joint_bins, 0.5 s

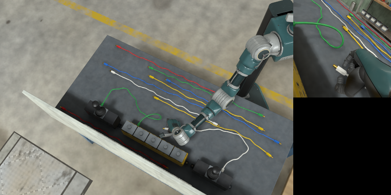R joints 21 28 59 55 -42 -99 129, 208 -677 -3, -4 -27 -96, -99 16 -1, 15, tips 17 26 106, 17 68 108, 7 44 75, -10 40 66, -21 39 60. Torso joints 781. Base. Camera 704 -775 1760, -39 1 -92, 23 97 -9

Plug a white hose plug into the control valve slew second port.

129 130 127 123 127 129 130 39 128 128 128 128 128 128 128 128 128 128 128 128 128 128 128 128 128 128 128
